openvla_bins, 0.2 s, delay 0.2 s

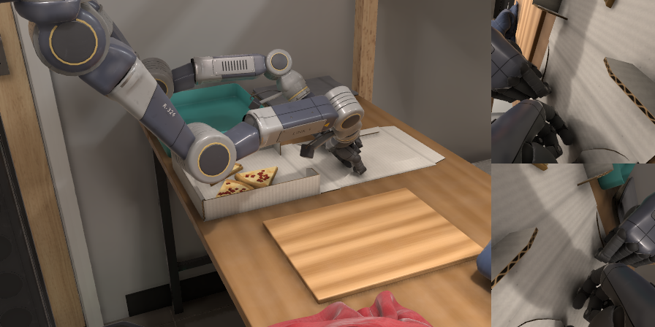R 253 14 1291, 55 70 45, -34 -29 89, 11, tips 17 28 106, 18 65 108, 7 43 74, -10 40 66, -21 39 60. L 202 -47 1416, 47 61 63, -36 -52 77, 11, tips 18 -29 106, 17 -65 108, 7 -44 74, -10 -40 66, -21 -39 60. Base. Camera 621, -5 -89 -46

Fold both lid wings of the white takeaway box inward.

128 127 126 117 131 125 61 127 125 128 127 130 128 128 128 128 128 128 128 128 128 128 128 126 129 141 125 133 60 128 131 128 128 125 127 128 128 128 128 128 128 128 128 128 128 128 128
